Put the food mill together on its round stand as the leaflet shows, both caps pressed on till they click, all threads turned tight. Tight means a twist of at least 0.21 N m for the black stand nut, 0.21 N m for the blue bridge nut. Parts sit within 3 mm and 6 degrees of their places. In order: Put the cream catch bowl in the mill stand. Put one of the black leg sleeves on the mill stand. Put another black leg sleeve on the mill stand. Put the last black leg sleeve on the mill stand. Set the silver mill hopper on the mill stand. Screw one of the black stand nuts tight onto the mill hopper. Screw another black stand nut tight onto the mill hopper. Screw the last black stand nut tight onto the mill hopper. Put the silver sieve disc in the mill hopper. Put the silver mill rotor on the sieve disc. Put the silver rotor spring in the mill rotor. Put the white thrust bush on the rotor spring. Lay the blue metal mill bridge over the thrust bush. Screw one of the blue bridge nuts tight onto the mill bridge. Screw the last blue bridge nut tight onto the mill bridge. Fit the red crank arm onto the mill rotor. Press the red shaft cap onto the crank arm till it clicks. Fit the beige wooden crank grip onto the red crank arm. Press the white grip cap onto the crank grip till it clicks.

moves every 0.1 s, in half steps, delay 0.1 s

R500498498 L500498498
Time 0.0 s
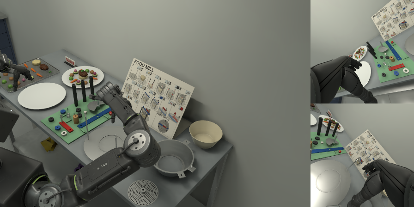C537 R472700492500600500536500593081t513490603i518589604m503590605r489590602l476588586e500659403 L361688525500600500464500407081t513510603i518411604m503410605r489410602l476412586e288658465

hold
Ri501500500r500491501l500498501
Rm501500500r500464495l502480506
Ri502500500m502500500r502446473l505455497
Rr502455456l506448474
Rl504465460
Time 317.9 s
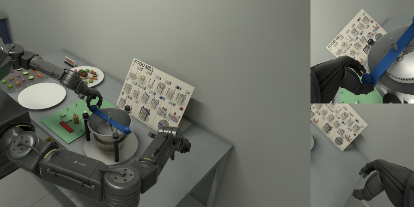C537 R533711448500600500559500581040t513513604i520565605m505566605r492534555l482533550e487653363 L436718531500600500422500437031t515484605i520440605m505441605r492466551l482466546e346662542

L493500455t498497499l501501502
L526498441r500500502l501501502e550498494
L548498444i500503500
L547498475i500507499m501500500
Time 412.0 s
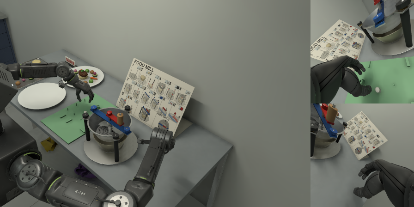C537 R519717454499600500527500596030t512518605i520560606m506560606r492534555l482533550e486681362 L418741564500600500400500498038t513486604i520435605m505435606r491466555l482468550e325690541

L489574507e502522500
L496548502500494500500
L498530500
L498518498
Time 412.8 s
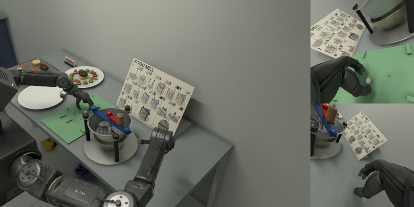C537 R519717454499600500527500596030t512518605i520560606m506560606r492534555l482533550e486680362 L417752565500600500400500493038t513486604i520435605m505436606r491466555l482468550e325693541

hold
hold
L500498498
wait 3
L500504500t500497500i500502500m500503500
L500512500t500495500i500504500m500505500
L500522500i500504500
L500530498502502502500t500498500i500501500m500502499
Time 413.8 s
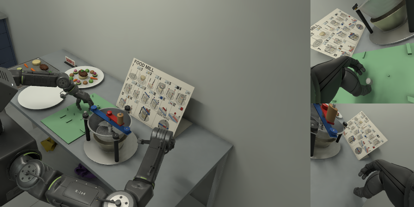C537 R519717454499600500527500596030t512518605i520560606m506560606r492534555l482533550e486680362 L417753565500600500400500493032t513483604i520438605m505439606r491466555l482468550e325694541

L500528498t500493499i499503500m500503499r500500499l500499499
L500522498t500501500i499500500m500501500r500500501l500500501
L498512498t500496500i500502500m500503500r500500499l501500500
Lt500502500m500499500r500500501
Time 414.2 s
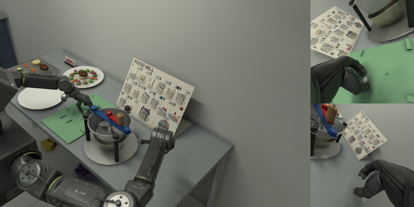C537 R519717454499600500527500596030t512518605i520560606m506560606r492534555l482533550e486680362 L417758565499600500400500494026t513479604i519440605m505441605r491466555l482467550e326696541

Lt500501500m500499500
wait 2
Lt500498500i500502500m500502500
Lt500496500i500504500m500505500
Li500504500
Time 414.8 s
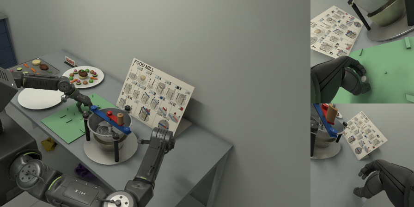C537 R519717454499600500527500596030t512518605i520560606m506560606r492534555l482533550e486680362 L417758565499600500400499494027t513480604i520441605m505441605r491466555l483467550e326696541

Lt500497500i500504500m500505500
Lt500497500i500504500m500505500
Lt500497500i500504500m500505500
Lt500497500i500504500m500505500
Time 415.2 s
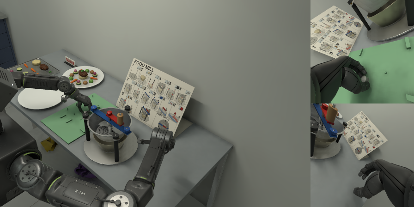C537 R519717454499600500527500596030t512518605i520560606m506560606r492534555l482533550e486680362 L417758565499600500400499494016t513476604i520447605m505448605r491466555l483467550e326696541

Lt500497500i500504500m500505500
Lt500501500i500504500m500501500
Li500505500m500499500
Li500505500
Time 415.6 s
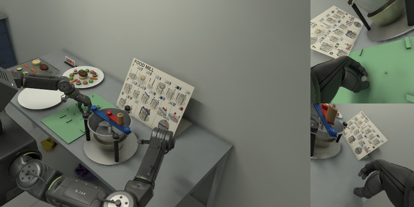C537 R519717454499600500527500596030t512518605i520560606m506560606r492534555l482533550e486680362 L417758565499600501400500494012t513475604i520451605m505451606r491466555l483467550e326696541

Li500505500
Lt500496499i499501499m500503499
Lt500492498i499502498m500505498r500500498l500499499
L498496498t500494499i499501499l500500498
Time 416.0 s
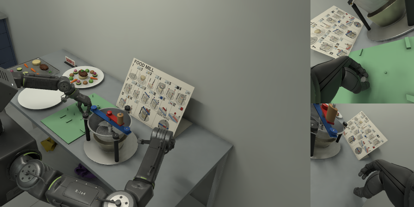C537 R519717454499600500527500596030t512518605i520560606m506560606r492534555l482533550e486680362 L417758565499600500400499494010t513475604i520455605m505451605r491466555l483467550e326696541

L498488498m500503499r500500497
L500472498t500494499m499504499l500500498
L503446494t500493498i499503499r500500498l500500498
L510420485t500492498m499505498r500500498
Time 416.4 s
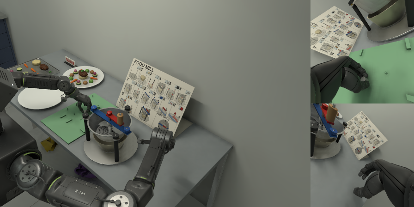C537 R519717454499600500527500596030t512518605i520560606m506560606r492534555l482533550e486680362 L417756565499600501400500494009t513474604i520455605m505451606r492466553l482467547e326694541

L526390465m500506498r500500498l501499498e509454505
L542372447i500503499m500506497r500500498e521444504
L558364427498498502500t500492498r500500498l500499498e537436504
L571366414t500491498i500503499m500507497r500499498e557438504
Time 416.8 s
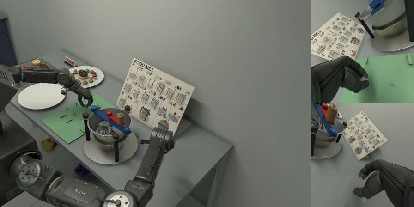C537 R519717454499600500527500596030t512518605i520560606m506560606r492534555l482533550e486681362 L422739560500600501400500494007t513473604i519456605m505451606r492466550l483466545e328686541

L578372403t500489497i499503499m500507497r500499498l500500498e568434500
L585380394500500502500l500499499
L588388389500500502500t499489497m500508497r500499499l500499499
L592394385
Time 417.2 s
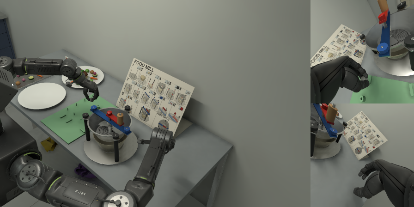C537 R519717454499600500527500596030t512518605i520560606m506560606r492534555l482533550e486681362 L433721547498600500400498493006t513473604i519457605m505451606r492466548l482466543e336678541

L593400383498500502500
L597406380498500502500e615432463
L599412376m499509496r500499499
L598418374500500502500
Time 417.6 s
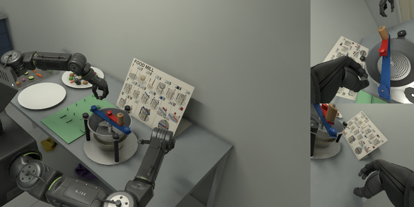C537 R519717454499600500527500596030t512518605i520560606m506560606r492534555l482533550e486681362 L450703526496600500400496493006t513473604i519457605m506451606r492465548l482465543e357665536

L597430376
L591442383
L581462398500500500500e597472433
L567480414e580480439
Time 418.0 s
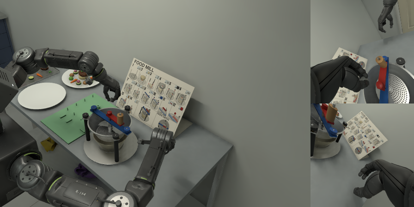C537 R519717454499600500527500596030t512518605i520560606m506560606r492534555l482533550e486681362 L466692507495600500400495493006t513473604i519457605m505451606r492464547l482465543e376658525

L545502439
L528520461
L512524481
L503522494
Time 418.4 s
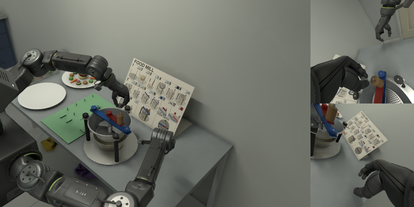C537 R519717454499600500527500596030t512518605i520560606m506560606r492534555l482533550e486681362 L474692497495600500400495493006t513473604i519457605m505451606r492464547l482465543e383658520

L498516498i500502500m499510495
L498510498
hold
hold
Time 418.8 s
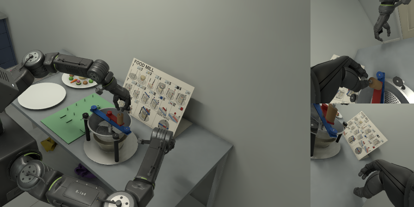C537 R519717454499600500527500596030t512518605i520560606m506560606r492534555l482533550e486681362 L475695496495600500400495493006t513473604i520457605m505451606r492464547l482465543e383659520

L496500500
hold
hold
hold
hold
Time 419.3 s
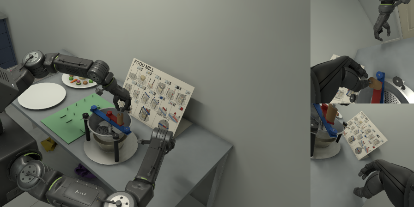C537 R519717454499600500527500596030t512518605i520560606m506560606r492534555l482533550e486681362 L475695496495600500400495493006t513473604i520457605m505451606r492464547l482465543e383659520

L494498501t498489496i500501499
hold
hold
hold
hold
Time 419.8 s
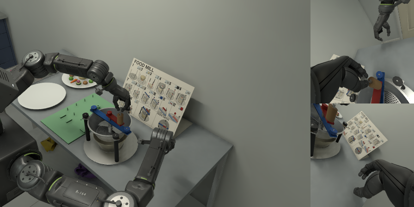C537 R519717454499600500527500596030t512518605i520560606m506560606r492534555l482533550e486681362 L475695497495600500400495493006t513472604i520457605m505451606r492464547l482465543e383659521

L496500498
L496500496502500498500
L493502495503500494500
L493502493505500491500
L491502491505500489500
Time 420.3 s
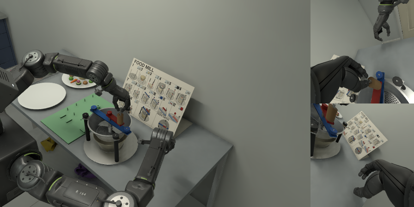C537 R519717454499600500527500596030t512518605i520560606m506560606r492534555l482533550e486681362 L474696496497600501400498493006t513472604i520457605m505451606r492464547l482465543e382658521

L491502491505502489500
L493502493505502491500
L493502495505500493500
hold
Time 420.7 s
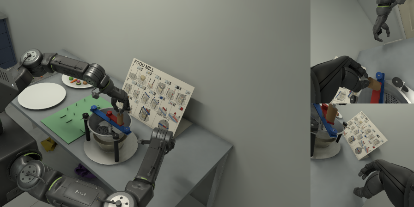C537 R519717454499600500527500596030t512518605i520560606m506560606r492534555l482533550e486681362 L474696495502600504400503493006t513472604i520457605m505451606r492464547l482465543e380658522

L496500496502500496500
hold
hold
hold
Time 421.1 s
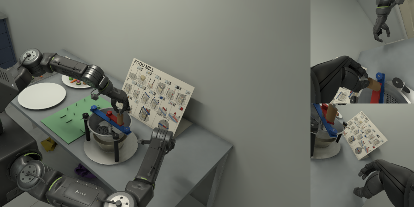C537 R519717454499600500527500596030t512518605i520560606m506560606r492534555l482533550e486681362 L474696494504600505400504493006t513472604i520457605m505451606r492464547l482465543e380658522

L496502498502500500500
hold
L498504498504500498500
L498504498504500498500m500511494
hold
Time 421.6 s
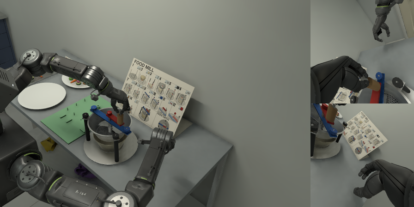C537 R519717454499600500527500596030t512518605i520560606m506560606r492534555l482533550e486681362 L474697494505600506400505493006t513472604i520457605m505451606r492464547l482465543e380658522

hold
L496498498
hold
hold
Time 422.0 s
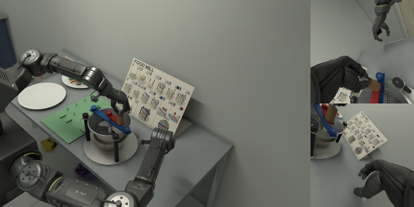C537 R519717454499600500527500596030t512518605i520560606m506560606r492534555l482533550e486681362 L474697494505600507400505493006t512473604i520457604m506452605r492464547l482465543e380658522

hold
L498498500498500502500
L498500500
L498502500
L496504500
hold
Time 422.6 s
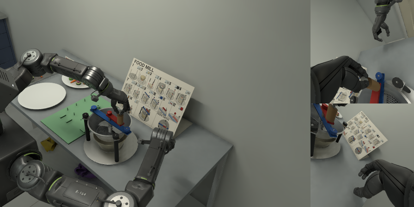C537 R519717454499600500527500596030t512518605i520560606m506560606r492534555l482533550e486681362 L474697494504600506400504493006t512473604i520457604m506452605r492464547l482465543e380658522

L496504500
hold
L496504500
hold
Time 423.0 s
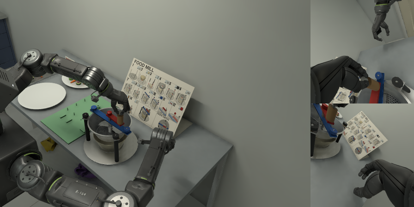C537 R519717454499600500527500596030t512518605i520560606m506560606r492534555l482533550e486681362 L474698494504600506400504493006t512473604i520457604m506452605r492464547l482465543e380658522

L496504500
hold
L496502498
hold
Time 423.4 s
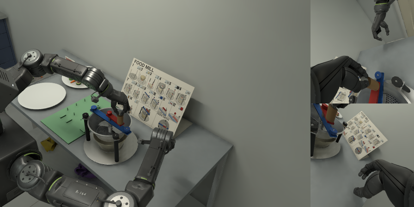C537 R519717454499600500527500596030t512518605i520560606m506560606r492534555l482533550e486681362 L474699494504600506400504493006t512473604i520457604m506452605r492464547l482465543e380659523

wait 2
Lt499491497i499500500m499508496
Lt500497499i499500500m500503499
Lt500501500i500499500m500499500
Lt500501500i501499500m500499500
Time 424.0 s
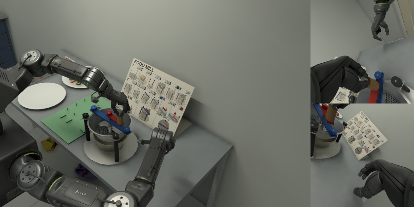C537 R519717454499600500527500596030t512518605i520560606m506560606r492534555l482533550e486681362 L474699494504600506400504493007t512474604i519457605m506451606r492464547l482465543e380659523

Lt500502500i501498500m500498500
Lt500502500i500497500m500498500
Lt500506500i500492500m500493499r500501501l500500501
Lt500510500i500484500m500489499r500501504l500500502
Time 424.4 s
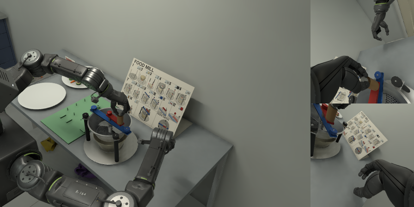C537 R519717454499600500527500596030t512518605i520560606m506560606r492534555l482533550e486681362 L474699494504600506400504493012t512476604i520454604m506448606r492464547l482465543e380659523

Lt500515500i500480501m500485499r500501503l500501503
Lt500517500i500479501m500483500r500501506l501502505
Lt500519500i500480500m500482500r500501504l500501503
Lt500519500i500481500m500482500r500501504
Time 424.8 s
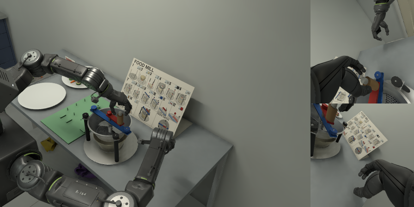C537 R519717454499600500527500596030t512518605i520560606m506560606r492534555l482533550e486681362 L474699494504600506400504493048t512492604i520432606m506431605r492466552l482467547e380659523

Lt500516499i500483499m499484500l500500501
Lt500509499l501501502
Lt500503499r500500501
Lm500498500l500500501
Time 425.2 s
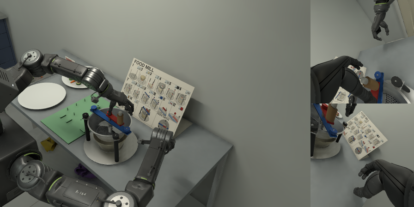C537 R519717454499600500527500596030t512518605i520560606m506560606r492534555l482533550e486681362 L474699494504600506400504493081t512510603i520413605m505414605r492466555l482467549e380659523

Ll500500501
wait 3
L498496500
L498488500
L496478498502502500500
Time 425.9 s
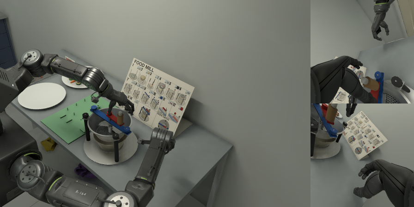C537 R519717454499600500527500596030t512518605i520560606m506560606r492534555l482533550e486681362 L474699494504600506400504493081t512510603i520412605m505412605r492466555l482467550e380659522

L496476496512512503500e505482487
L493480495525526507500
L489488491542540513500
L485494488554552516500
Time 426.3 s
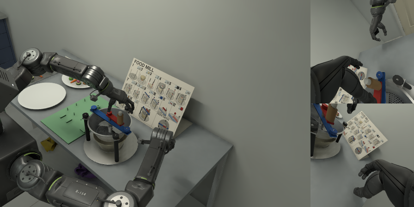C537 R519717454499600500527500596030t512518605i520560606m506560606r492534555l482533550e486681362 L473695494502599517400501505081t512510603i520412605m505412605r492466555l482467550e381656520

L482500486563560519500
L480504486567566521500
L478508486567568521500
L478510486569568520500e509478475
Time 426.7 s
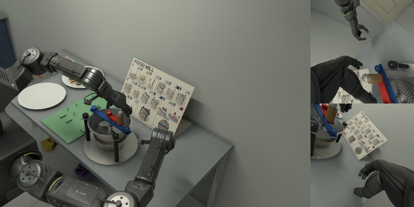C537 R519717454499600500527500596030t512518605i520560606m506560606r492534555l482533550e486681362 L471696493504587550408483536081t512510603i520412605m505412605r492466555l482467550e383653517

L479512488569568520500e507476475
L479512488569566520500
L479514490569566520500
L479514490569566520500
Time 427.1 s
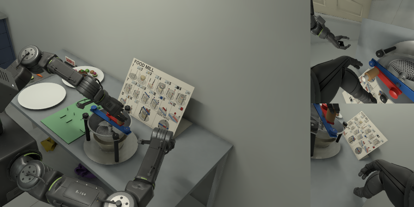C537 R519717454499600500527500596030t512518605i520560606m506560606r492534555l482533550e486681362 L469697492519564575429456555081t512510603i520412605m505412605r492466555l482467550e383649513

L479516492569568522500
L479514494569568522500
L477516497567566523500e494478487
L477514497567566521500
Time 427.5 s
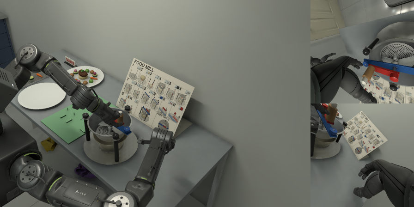C537 R519717454499600500527500596030t512518605i520560606m506560606r492534555l482533550e486681362 L467699491540540583454431556081t512510603i520412605m505412605r492466555l482467550e383647512

L477516497567566521500
L478516498569568520500
L478516500569566520500
L480516500567564521500
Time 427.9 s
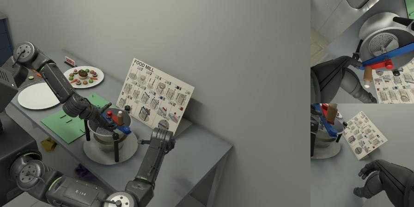C537 R519717454499600500527500596030t512518605i520560606m506560606r492534555l482533550e486680362 L465700491567515573481409537081t512510603i520412605m505412605r492466555l482467550e381643510

L480516500561560519500
L482514500552552516500
L480520500540540514500
L482526500529528509500e500496496
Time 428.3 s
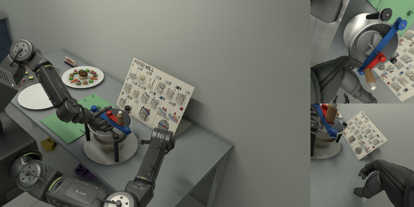C537 R519717454499600500527500596030t512518605i520560606m506560606r492534555l482533550e486680362 L462703490588502548499400505081t512510603i520412605m505412605r492466555l482467550e378640510

L492528503
L507528507508508503500
L515518508
L515510510e512524513
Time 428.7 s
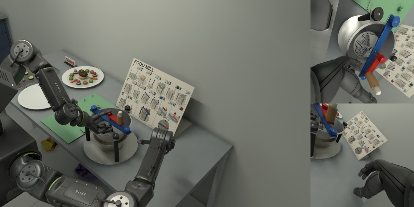C537 R519717454499600500527500596030t512518605i520560606m506560606r492534555l482533550e486680362 L463707491591501542502400497081t512510603i520412605m505412605r492466555l482467550e380641509

L511502507e508526517
Le504526522
hold
L498500500
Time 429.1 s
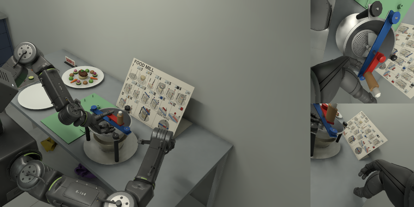C537 R519717454499600500527500596030t512518605i520560606m506560606r492534555l482533550e486680362 L465708492591501542502400498081t512510603i520412605m505412605r492466555l482467550e381645512

hold
hold
hold
L500498502
L507498505500500498500
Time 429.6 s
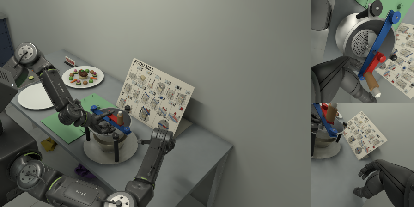C537 R519717454499600500527500596030t512518605i520560606m506560606r492534555l482533550e486680362 L465708492591501542502400497081t512510603i520412605m505412605r492466555l482467550e381645512

L517498510
L526500513
L530500517
L528500515
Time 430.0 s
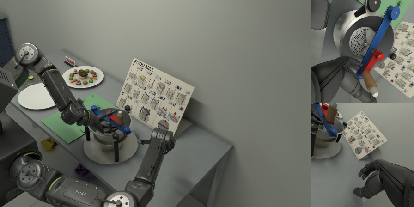C537 R519717454499600500527500596030t512518605i520560606m506560606r492534555l482533550e486680362 L469708494591501542502400498081t512510603i520412605m505412605r492466555l482467550e382646513

L521498512
L513498507
L506498503
hold
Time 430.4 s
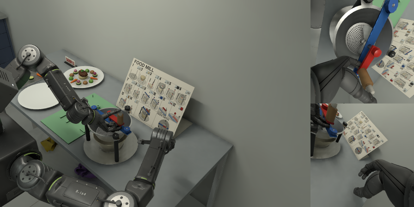C537 R519717454499600500527500596030t512518605i520560606m506560606r492534555l482533550e486680362 L472708495591500542502400498081t512510603i520412605m505412605r492466555l482467550e383647512

hold
hold
Lt500493501i500505501m500502500
Lt500491501i500507501m500505500
Lt500491501
